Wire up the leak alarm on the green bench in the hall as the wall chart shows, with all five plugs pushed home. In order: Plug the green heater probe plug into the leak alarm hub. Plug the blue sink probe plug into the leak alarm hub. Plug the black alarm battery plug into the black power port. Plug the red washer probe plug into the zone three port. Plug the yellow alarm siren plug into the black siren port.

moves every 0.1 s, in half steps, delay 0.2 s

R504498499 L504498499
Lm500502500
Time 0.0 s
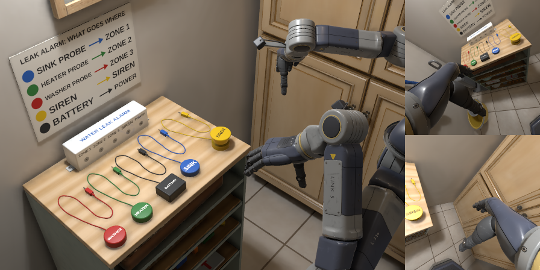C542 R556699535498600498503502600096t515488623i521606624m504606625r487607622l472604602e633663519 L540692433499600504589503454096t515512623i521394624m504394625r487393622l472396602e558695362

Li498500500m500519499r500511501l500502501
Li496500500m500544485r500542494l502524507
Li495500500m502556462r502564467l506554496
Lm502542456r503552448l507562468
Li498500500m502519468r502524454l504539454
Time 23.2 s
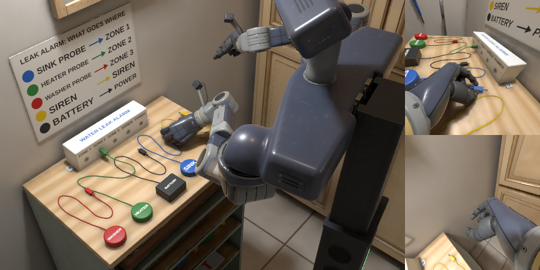C542 R509710589434572520529500596012t515527624i515566625m506544574r490540566l478539560e611673571 L465762548444570543566507575000t513464623i527446625m506457571r490460563l479461557e506722470

Lt504494498i496508496m500500497r500500497l500500498
Li499505498m500500497
Lt507494498i501507497m500500497r500499498l500499499
Lt506506505i498493505m500500508r500500507l500501507
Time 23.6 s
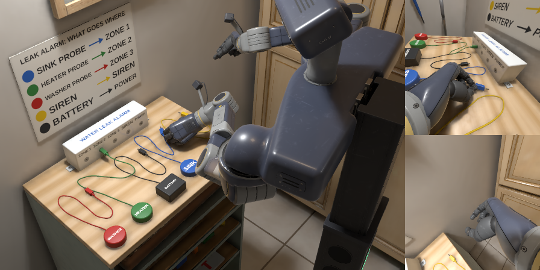C542 R510710589434572520529500596012t515527624i515566625m506544574r490540566l478539560e611673571 L465762548444570543566507575000t509453620i518455621m506457567r490460560l479460554e506722470

L502498496t506512505i498489505m500500506r500500505l500501505
L505482494t506519504i497479503m500500506
L510466490t507517503i498480502m500499503r500500502l500500502
L521458481i499486500
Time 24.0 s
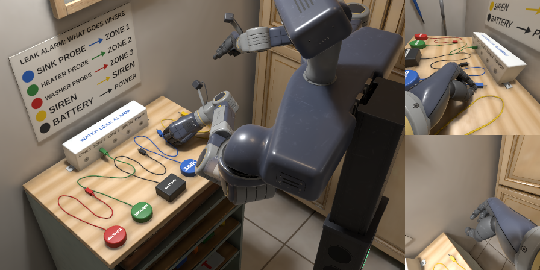C542 R509710589434572520529500596012t515527624i515566625m506544574r490540566l478539560e611673571 L465762548444570543566507575000t508455622i517451625m506457571r491460563l479461558e505722470

L536464468i500495499
L538476467r499500501
L529490475t500501500
L517498486
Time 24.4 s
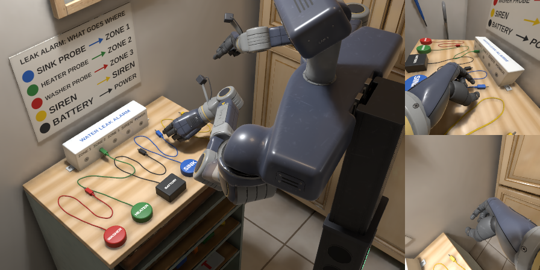C542 R509710589434572520529500596012t515527624i515566625m506544574r490540566l478539560e611673571 L470754544444570544566507574012t515472625i515433626m506456574r491460565l479461559e504726467

hold
L501498497
hold
hold
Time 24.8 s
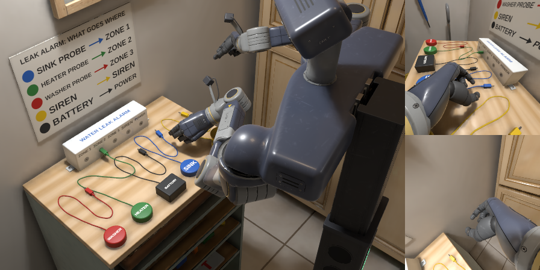C542 R509710589434572520529500596012t515527624i515566625m506544574r490540566l478539560e611673571 L474753541444570544566507574013t515473625i516434625m506456574r490460566l479461560e505728465

L493496493500506500500
L485494486501512502500
L478496479502516503500
L477500477502520503500
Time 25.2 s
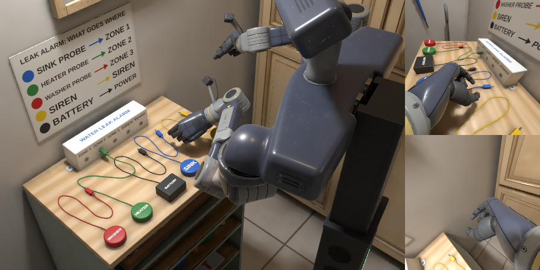C542 R510710589434572520529500596012t515527624i515566625m506544574r490540566l478539560e611673571 L473753541445570545569507572013t515473625i516434625m506456574r490460566l478461560e504728464

L479504480502516503500
L485506486501512502500
L494504492
hold
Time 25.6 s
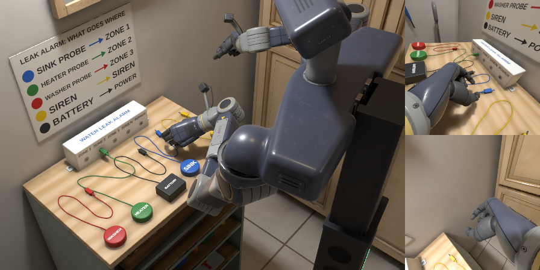C542 R509710589434572520529500596012t515527624i515566625m506544574r490540566l478539560e611673571 L468753537449568553577508564013t515473625i516434625m506456574r490460566l478461560e500735454

hold
hold
L491502508501500502500e491490511
L482506523
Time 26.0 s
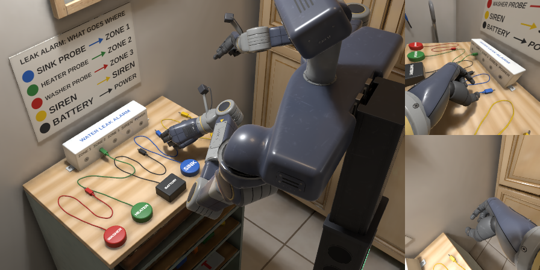C542 R509710589434572520529500596012t515527624i515566625m506544574r490540566l478539560e611673570 L468754537450569553578508562013t515473625i516434625m506456574r490460566l478461560e499736452

L471516535501498502500
L470526540
L476528529502498499500
L487524514
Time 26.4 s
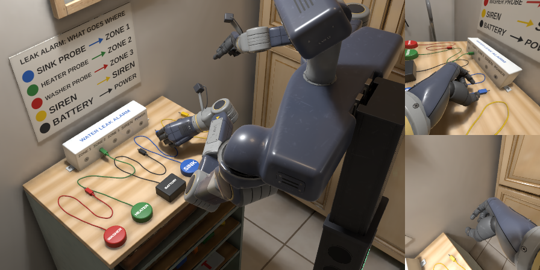C542 R509710589434572520529500596012t515527624i515566625m506544574r490540566l478539560e611673571 L463757543449568553577509563013t515473625i516434625m506456574r490460566l478461560e498733456

L495516503
L499510498
L501506497
hold
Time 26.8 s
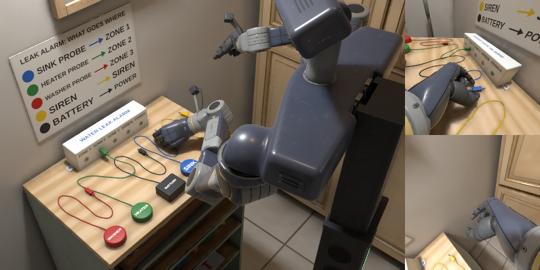C542 R509710589434572520529500596012t515527624i515566625m506544574r490540566l478539560e611673571 L460761546449568553577508564013t515473625i516434625m506456574r490460566l478461560e499730460

hold
Lt500496500i500504500
Lt500495500
Lt500495500i500505500
L501498497t499495500i500505500
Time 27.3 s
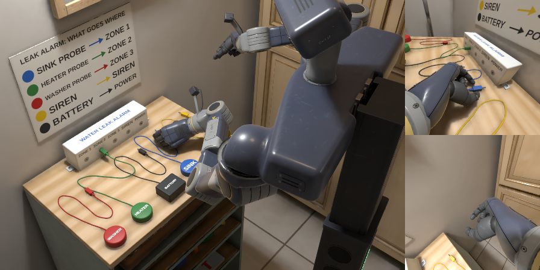C542 R509710589434572520529500596012t515527624i515566625m506544574r490540566l478539560e611673571 L460762546449568553577508564010t515471625i516435625m506456574r490460566l478461560e499730460

Lt499495500i500505500
Li500505500
Lt500499499i500502499
Lt501491497i502510497m500501498r500500499l500500499
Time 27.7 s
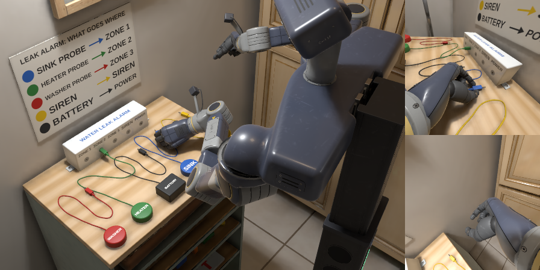C542 R509710589434572520529500596012t515527624i515566625m506544574r490540566l478539560e611673571 L460762546449568553577508564003t515466625i516440626m506456574r490460566l478461560e499730460

Lt502483493i503517493m500500497r500500497l501500497
Lt501487496i502512496
Lt501490497i501508497m500500497r500500497l501499497
Lm500500497r500500497l501499497
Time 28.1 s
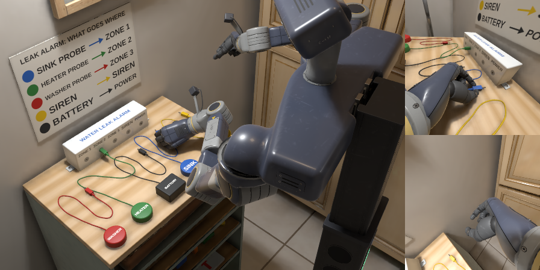C542 R509710589434572520529500596012t515527624i515566625m506544574r490540566l478539560e611673571 L460762546449568553577508564001t515465624i516442625m506456572r490460564l479461558e499730460

Lm500500497
Lm500500497r500499497l500500498
Lm500500497r500499497l500500498
L501496497
L499488496m500500497r500499497l500499498
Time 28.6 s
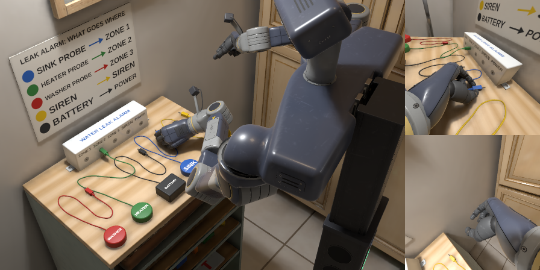C542 R509710589434572520529500596012t515527624i515566625m506544574r490540566l478539560e611673571 L460762546449568553577508564001t515465624i516442625m506456568r490460560l479460554e499730460

L496478491
L484470480
L470466467502500499500m500499497r500499499l500499499
L453466450505496497500
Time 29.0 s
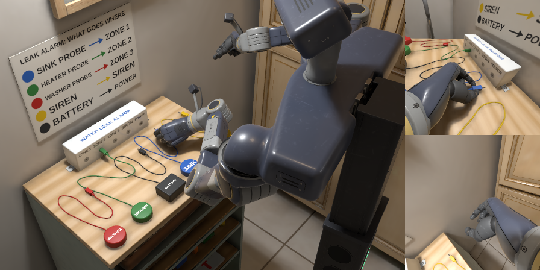C542 R509710589434572520529500596012t515527624i515566625m506544574r490540566l478539560e611673571 L459759545449568553577508563001t515465624i516442625m506456565r490459557l478459552e498730459

L440468434509492492500
L433474427511490488500
L431482429512490489500
L431486429510490490500r500499500e483516451
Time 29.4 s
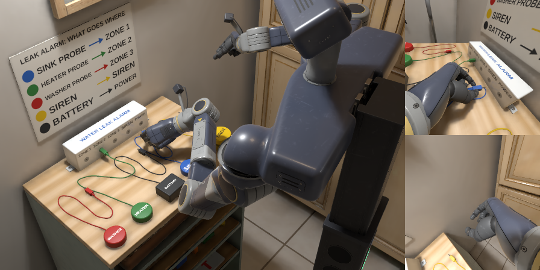C542 R509710589433572520529500596012t515527624i515566625m506544574r490540566l478539560e611673571 L448752534451568554575501567002t515465624i516442625m506455563r490458556l478458551e494735450

L431488429509490489500e485512454
L431494429509490489500e492512457
L428498428510490490500e495512462
L427502429512490489500e495510465
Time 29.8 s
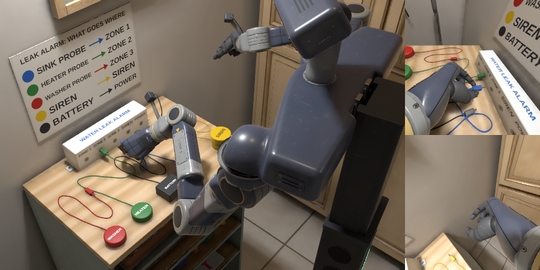C542 R509710589433572520529500596012t515527624i515566625m506544574r490540566l478539560e611673570 L433749519453568556569489571002t515465624i516442625m506455563r490457556l478458551e491739439

L430508434510490490500
L445518453509492492500
L461524476505494494500
L478524493504494495500
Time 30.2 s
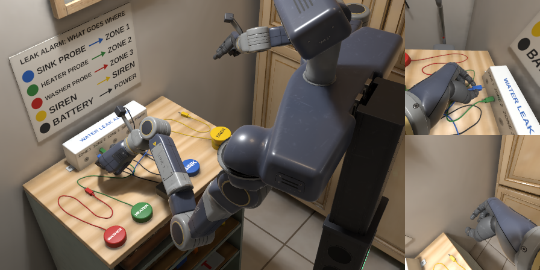C542 R509710589434572520529500596012t515527624i515566625m506544574r490540566l478539560e611673570 L418751504454567558563478575002t515465624i516442625m506455563r490457556l478458551e490741431

L490518500
L498508501
hold
L501498497
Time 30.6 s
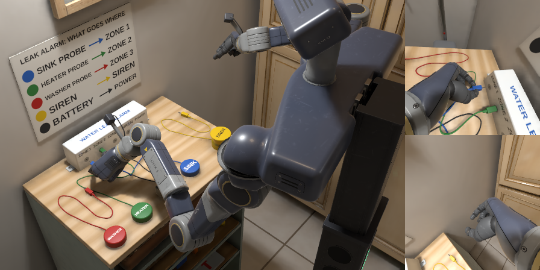C542 R509710589434572520529500596012t515527624i515566625m506544574r490540566l478539560e611673570 L413756503454567558560475576002t515465624i516442625m506455563r490457556l478458551e490741430

hold
L499498498
L497498502502498499500
L493498507501496497500
L490498507
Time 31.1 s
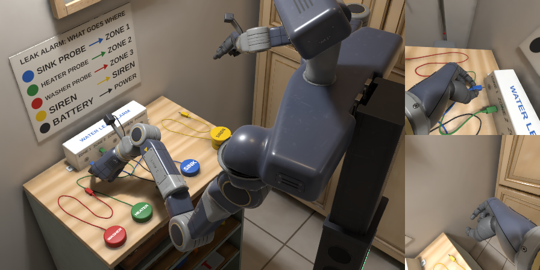C542 R509710589434572520529500596012t515527624i515566625m506544574r490540566l478539560e611673570 L413756504454567558559475576002t515465624i516442625m506455563r490457556l478458551e489741430

L492500506
L493500505
L495498503
L496498505501504502500
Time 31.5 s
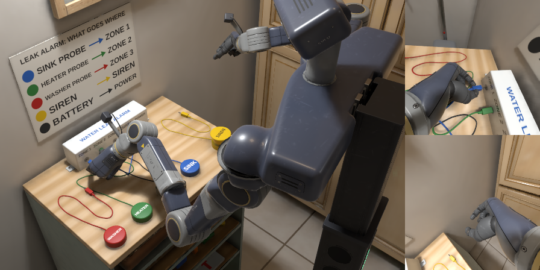C542 R509710589434572520529500596012t515527624i515566625m506544574r490540566l478539560e611673570 L411756506454567557558474577002t515465624i516442625m506455563r490457556l478458551e487739433

L496500505501506502500
L495500506503506501500t503489497i502510497
L493498507503506501500t503487496i502513496
Lt503485495i502515495
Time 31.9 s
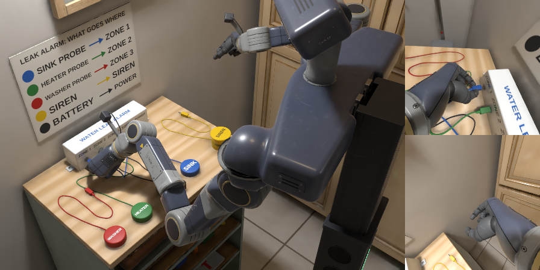C542 R510710589433572520529500596012t515527624i515566625m506544574r490540566l478539560e611673570 L410756507455567559560474576002t515465624i516442625m506455563r490457556l478458551e487739433

L498500501t502483494i503518493
Lt503481493i504520492
Lt503479492i504522491
Lt503475489i504526487
